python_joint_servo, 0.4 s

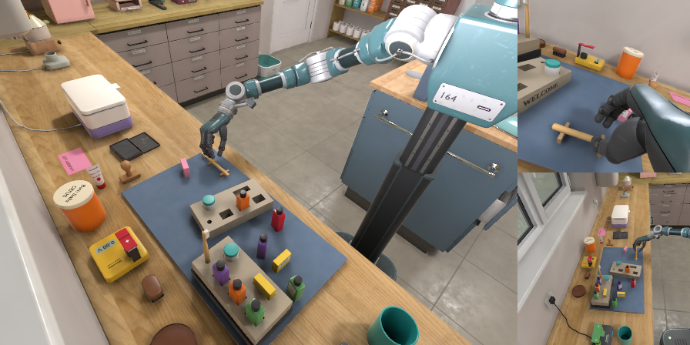R joints -31 47 34 75 115 -44 -50, 374 -563 65, 37 32 -87, 93 -20 31, 19, tips 15 30 124, 24 64 126, 6 64 126, -10 41 66, -21 39 59. Torso joints 857. Camera 880 -25 696, -59 -41 -70, -61 79 6
arm.servo_j([-0.543, 0.829, 0.598, 1.312, 2.008, -0.769, -0.874])
arm.gripper.move(0.019)
arm.move_thumb(0.015, 0.030, 0.124)
arm.move_index(0.024, 0.064, 0.126)
arm.move_middle(0.006, 0.064, 0.126)
arm.move_ring(-0.010, 0.041, 0.066)
arm.move_little(-0.021, 0.039, 0.059)
torso.move(0.857)

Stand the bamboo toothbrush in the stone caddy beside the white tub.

arm.servo_j([-0.443, 0.807, 0.578, 1.189, 2.062, -0.892, -1.015])
arm.move_index(0.023, 0.064, 0.126)
arm.move_ring(-0.010, 0.040, 0.066)
